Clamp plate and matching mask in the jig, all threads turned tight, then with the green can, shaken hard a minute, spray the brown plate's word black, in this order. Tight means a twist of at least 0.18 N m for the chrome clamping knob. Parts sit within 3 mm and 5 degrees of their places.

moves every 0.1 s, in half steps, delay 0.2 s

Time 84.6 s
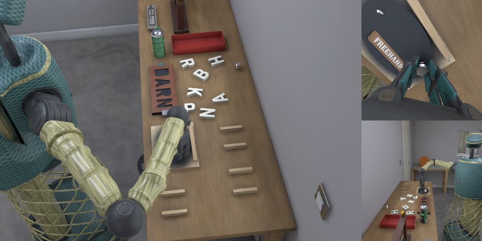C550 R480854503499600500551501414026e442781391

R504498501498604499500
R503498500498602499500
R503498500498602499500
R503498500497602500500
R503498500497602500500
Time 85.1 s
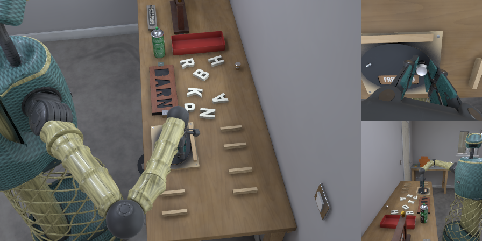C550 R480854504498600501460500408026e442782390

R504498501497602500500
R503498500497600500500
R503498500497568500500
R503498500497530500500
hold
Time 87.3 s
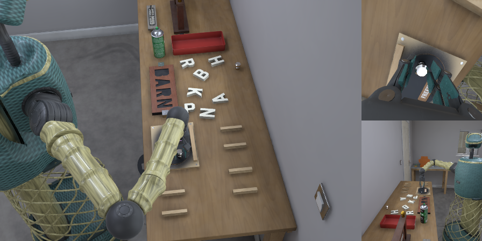C550 R480855503499600501403499476039e442782390

R502498501501400498500
R499498502501396498500
R499498502501396498500
R499498502503396500500
R500498500503396500500
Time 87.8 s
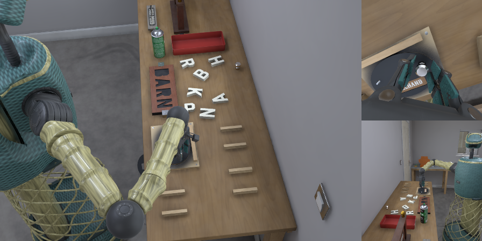C550 R480854504499600501459501409039e442782390

R500500500501396498500
R499500502501396498500
R499500502501396498500
R499498502501396498500
R497498500501396498500
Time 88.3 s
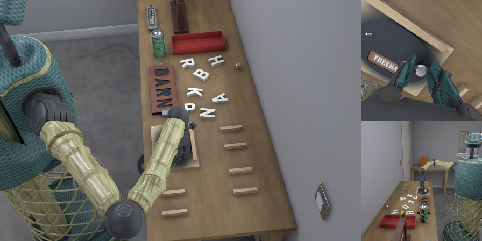C550 R480854504499600502553502415039e441782390

R499500502501396498500
R500500500500396500500
R500500500500396500500
R499500502503396500500
R499498502503396500500
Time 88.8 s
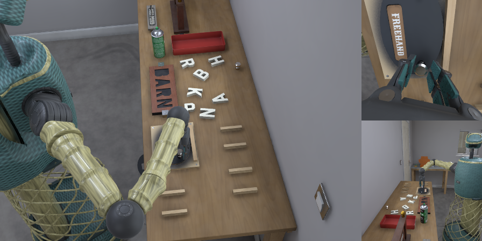C550 R480854503498600501600502496039e442782390

R500498500501396498500
R500500500501396498500
R499500502501396498500
R499498502503396500500
R499498502503396500500
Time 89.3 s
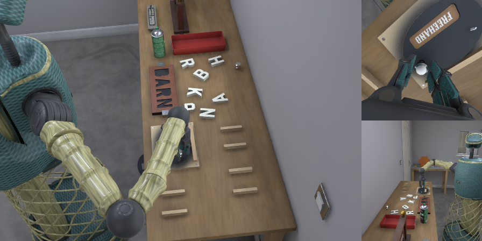C550 R480854503499600501559500581039e442781391

R500500500501396498500
R500500500501396498500
R499498502501396498500
R497498500503396500500
R497500500503402500500
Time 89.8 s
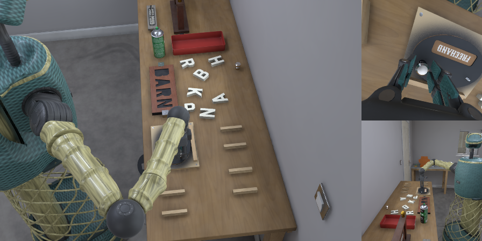C550 R480854504499600500466499594039e442781391

R500500500500440500500
R500498503500478500500
hold
R497500500500500500461
R498500499
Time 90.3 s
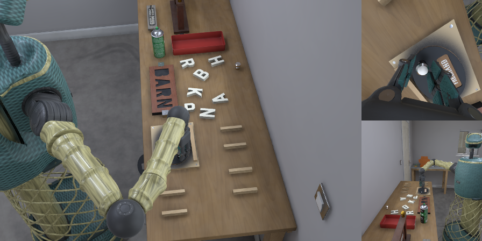C550 R480854504499600501427498568039e442781391

hold
hold
R503498500500508500500
R503498500498544499500
R503498500498582499500
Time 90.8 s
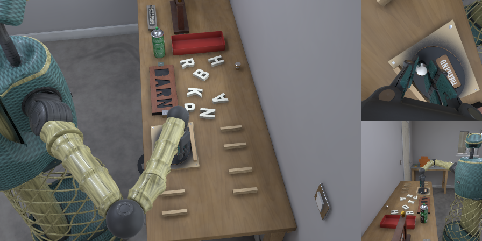C550 R480854504498600501428498570026e442781391

R503498500497600500500
R503498500497604500500
R503498500497606500500
R503498500497606500500
R503498500497604500500
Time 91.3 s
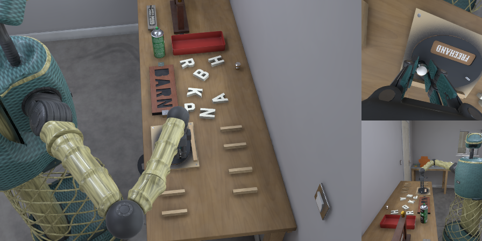C550 R480854504498600502507499600026e441782390

R503498500496604502500
R502498501496606502500
R502498501496606502500
R502498501496604502500
R502498501496604502500
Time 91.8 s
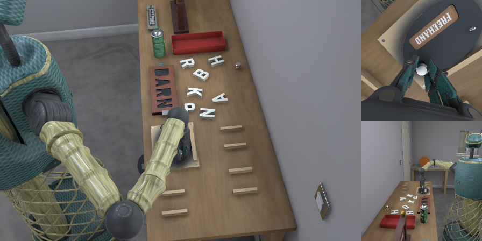C550 R480854503499600502586500551026e441783390

R503498500496606502500
R503498500497606500500
R503498500499604502500
R503498500499604502500
R504498501499606502500
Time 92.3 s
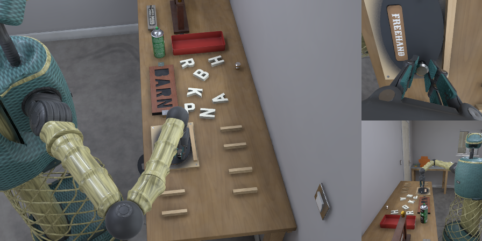C550 R480855503499600502591502458026e441783390

R504498501498606503500
R504498501498604503500
R504498501497604500500
R503498500497604500500
R503498500497606500500
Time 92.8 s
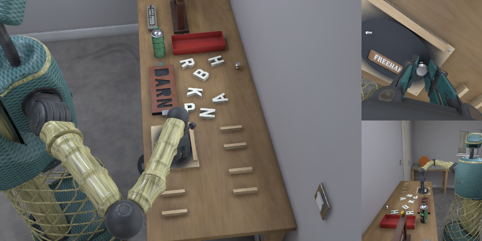C550 R480855504499600501517502401026e442782390

R503498500497606500500
R503498500497604500500
R503498500497604500500
R503496500496606502500
R503496500496604502500
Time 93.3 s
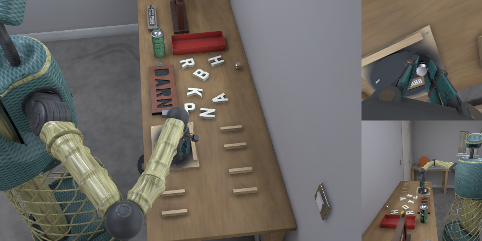C550 R480855504499600502429501430026e441783390

R503496500497574500500
R503496500497534500500
hold
hold
R500500500500500500500
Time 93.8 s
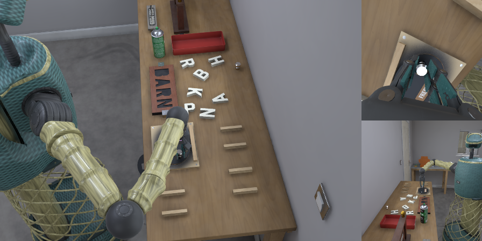C550 R480855504499600501403499476026e442782390

hold
hold
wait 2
R500500500500500500513
hold
hold
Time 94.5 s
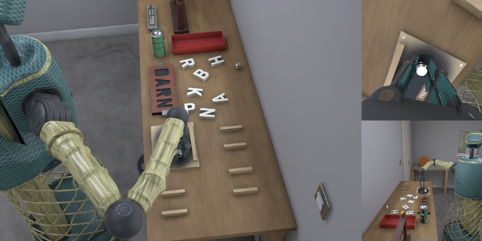C550 R480855503499600501403500476029e442782390

R499498502
R499498502500478500500
R502496501500436500500
R502496501500408500500
R502498501501398498500
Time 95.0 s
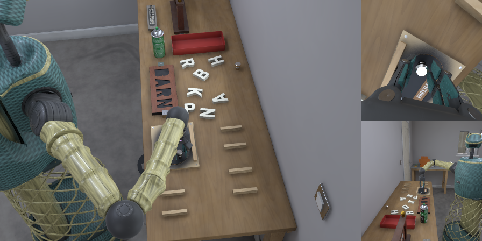C550 R480854503499600501411500455039e442782390

R499500502501396498500
R497500500501398498500
R499498502501398498500
R500498500501396498500
R500498500500396500500
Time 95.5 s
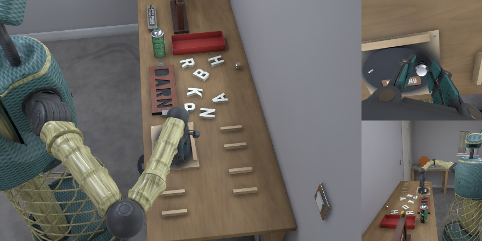C550 R480854503500600501486501401039e442782390

R499500502500398500500
R499500502501398498500
R499500502501396498500
R500498500501398498500
R500498500500398500500
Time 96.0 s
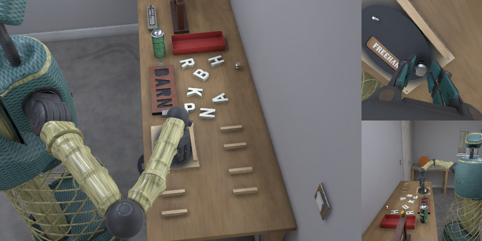C550 R480854503500600501574501432039e442782390

R499500502500396500500
R499500502503396500500
R499498502503398500500
R500498500501398498500
R499500502501398498500
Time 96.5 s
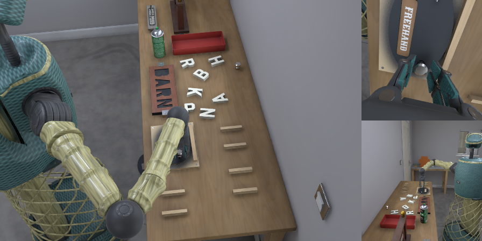C550 R480854503499600502598501522039e441782390

R499500502501398498500
R497498500501396498500
R498498499501396498500
R500500500500398500500
R499500502500398500500
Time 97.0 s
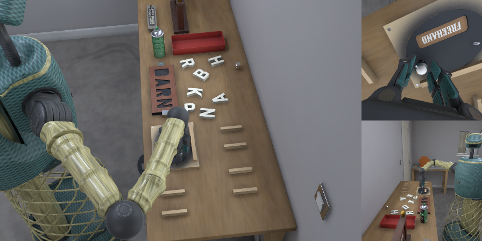C550 R480854503499600502537499593039e441782390

R499500502501396498500
R499498502501396498500
R500498500501398498500
R499500502503410500500
R499500502502448501500
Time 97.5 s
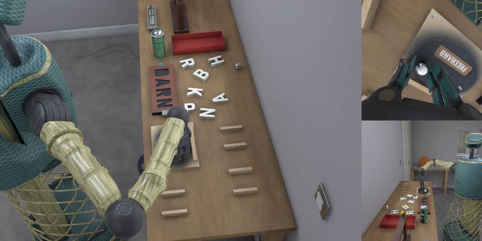C550 R480854503499600501445499583039e442781390

R500498500500484500500
hold
R499500502500500500461
hold
hold
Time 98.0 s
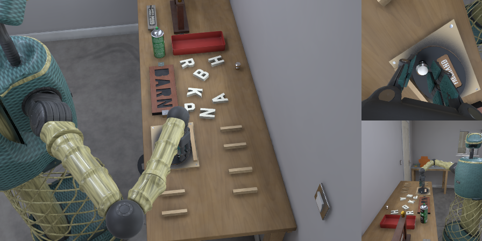C550 R480854503499600501427498568035e442781390

hold
R503498500498514499500
R503498500498552499500
R503498500497588500500
R503498500497602500500
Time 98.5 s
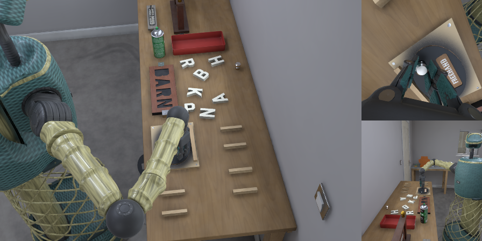C550 R480854504499600501439498579026e442781390

R503498500497604500500
R503498500498604499500
R503498500497606500500
R502498501497606500500
R502498501497604500500
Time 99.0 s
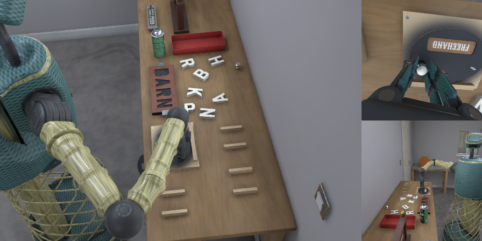C550 R480854504499600502530499595026e441782390

R502498501497604500500
R502498501497606500500
R502498501499606502500
R502498501499604502500
R502498501499604502500
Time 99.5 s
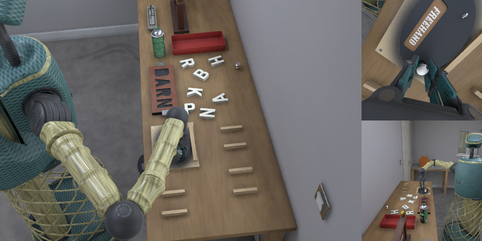C550 R480855503500600502596500529026e441783390

R503498502498606503500
R504498501498606503500
R504498501499604502500
R504498501500604500500
R504498501499606502500
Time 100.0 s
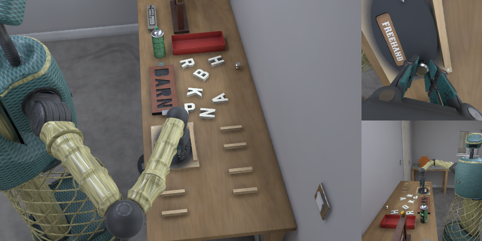C550 R480855503499600501579501438026e442782390

R504498501497606500500
R504498501497604500500
R504498501498604499500
R504498501498606499500
R503496500497606500500
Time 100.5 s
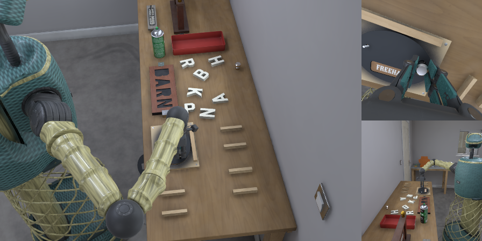C550 R480855504499600501494501400026e442781390

R503496500497606500500
R503496500497604500500
R503496500497604500500
R503496500497600500500
R503496500499566502500
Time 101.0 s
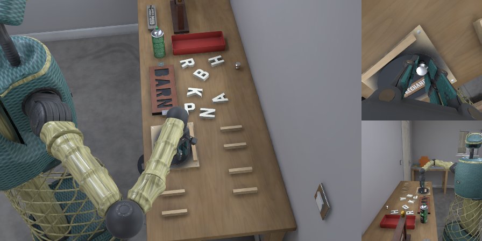C550 R480855504500600501414500448026e442782390

R503496500499526502500
hold
hold
R499500502500500500500
hold
hold
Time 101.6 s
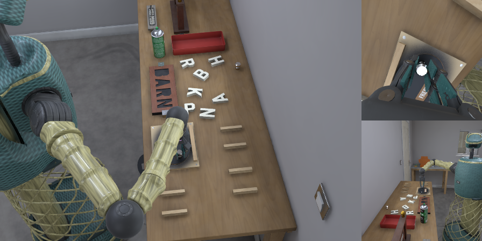C550 R480855504500600501403500475026e442781390

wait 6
R499500502500500500513
hold
hold
hold
R500498500500478500500
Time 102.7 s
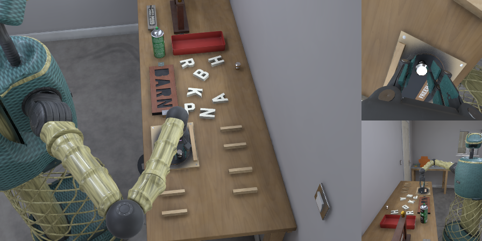C550 R480855504500600501403500475039e442781390

R503496500500438500500
R503496500500408500500
R502498501500398500500
R499500502501398498500
R499498502501396498500
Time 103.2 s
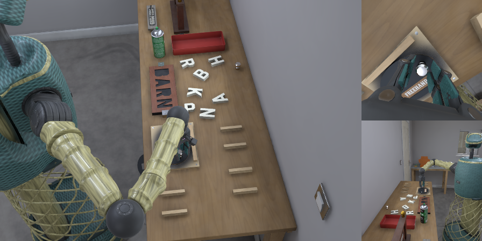C550 R480854504499600500434500425039e442780391

R500498500501396498500
R500500500501398498500
R499500502500398500500
R499498502500396500500
R499498502501398498500
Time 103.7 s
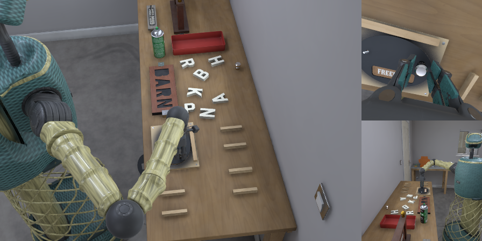C550 R480854503500600501524501403039e442781391

R497500500501398498500
R498500499501396498500
R500500500501396498500
R500498503500398500500
R499498502500398500500
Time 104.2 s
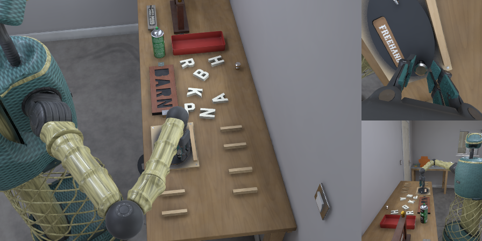C550 R480854503500600501594500465039e441782390

R499500502501398498500
R500500500501396498500
R500498500501396498500
R499498502501398498500
R499500502501398498500
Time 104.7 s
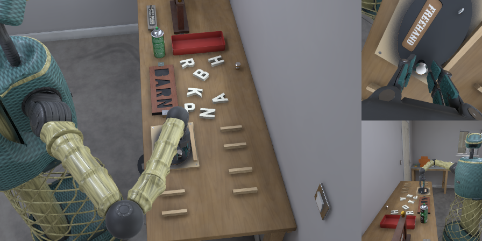C550 R480854503500600501582499557039e441782390

R499500502501398498500
R499498502500398500500
R499498502500396500500
R500498500501396498500
R498500499501396498500
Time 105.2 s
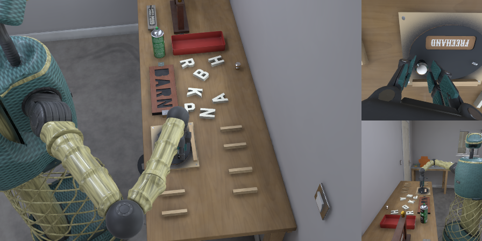C550 R480854504499600501500499600039e442781390

R498500499501398498500
R499500502500410500500
R499498502500448500500
R499498502
hold
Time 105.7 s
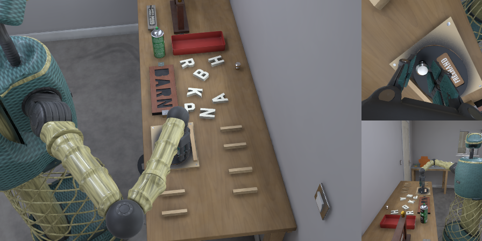C550 R480854503499600501428499569039e442781390

R500500500500500500461
hold
hold
hold
R503500500500514500500
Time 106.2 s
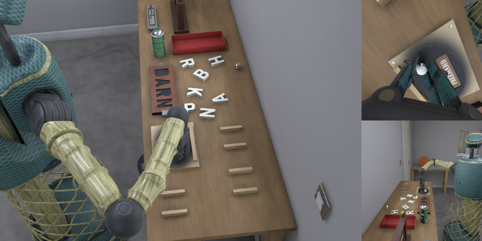C550 R480854504499600501427498568026e442781390

R503500500500552500500
R503500500498588499500
R503498500497602500500
R503498500499604502500
R503498500499604502500
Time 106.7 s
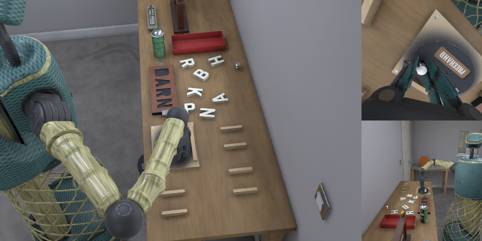C550 R480854504499600502473498596026e441782390

R503498500497606500500
R503498500497606500500
R502498501497604500500
R503498500497604500500
R503498500497606500500
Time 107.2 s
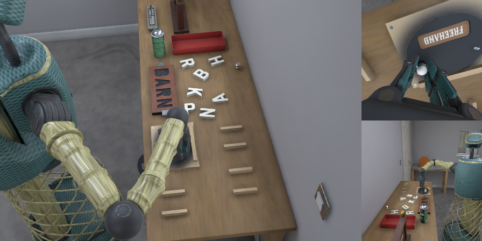C550 R480854504500600502564499577026e441782390

R503498500499606502500
R504498501499606502500
R504498501499606502500
R504498501499604502500
R504498501499604502500
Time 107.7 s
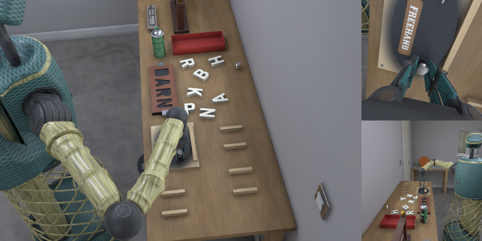C550 R480854503500600502600500491026e441782390

R504498501499606502500
R504498501499606502500
R504498501499606502500
R504498501499606502500
R504498501499606502500
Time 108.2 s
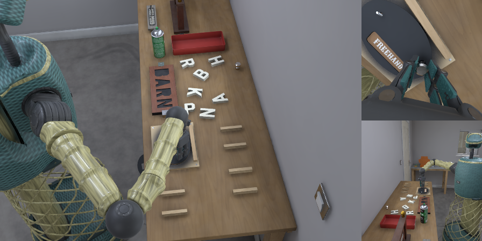C550 R480855504500600501549501413026e442781390

R504498501497604500500
R504498501497604500500
R503498500498606499500
R503498500498606499500
R503498500497606500500
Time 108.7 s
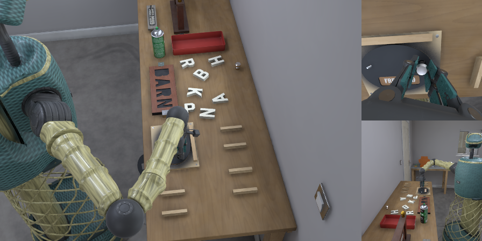C550 R480855504499600501456501410026e442781390

R503498500497604500500
R503498500499600502500
R503496500499566502500
R503496500499526502500
hold
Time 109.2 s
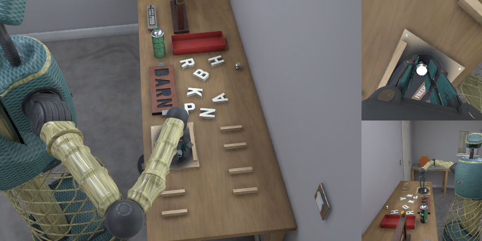C550 R480855504500600501404500474026e442781390

hold
R500500500500500500500
hold
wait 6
R500500500500500500513
hold
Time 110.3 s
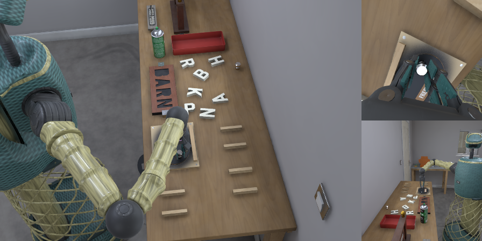C550 R480855504500600501403500476026e442781390

hold
R499498502
R499498502500494500500
R500498500500458500500
R502498501500420500500
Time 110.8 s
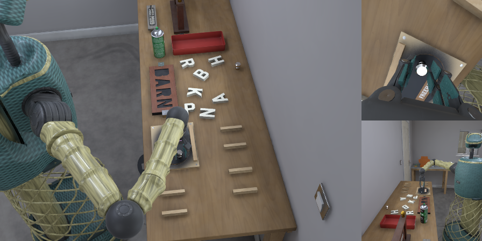C550 R480855504499600501403500474039e442781390

R502498501500402500500
R500498500501398498500
R500498500501398498500
R499498502501398498500
R499500502501396498500
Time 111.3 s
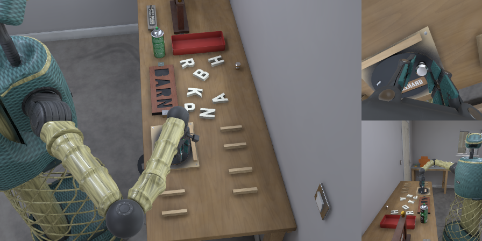C550 R480854503499600501457501410039e442781390

R499500502501396498500
R500498500501396498500
R499498502501398498500
R499500502500398500500
R499500502500396500500
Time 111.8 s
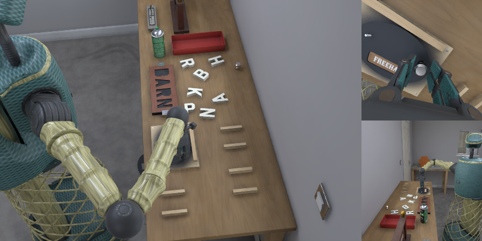C550 R480854503500600502550501414039e441782390

R500498500501396498500
R500498500501398498500
R497500500501398498500
R499500502501398498500
R499500502501396498500
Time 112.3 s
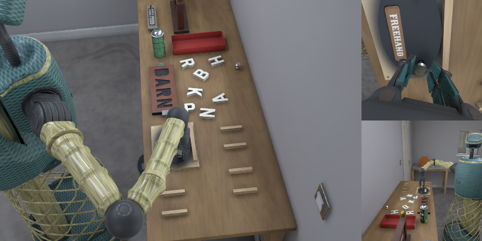C550 R480854503499600501600501492039e442781390

R499498502501396498500
R499498502501396498500
R500498500501398498500
R500500500501398498500
R499500502501396498500
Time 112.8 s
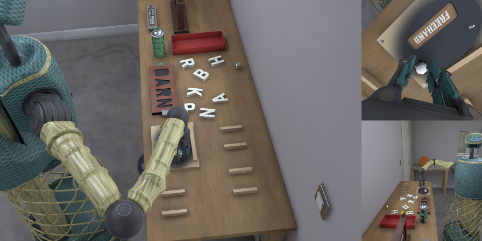C550 R480854503499600502563499578039e441782390

R499498502500396500500
R499498502500398500500
R500500500501398498500
R500500500501398498500
R497500500501398498500
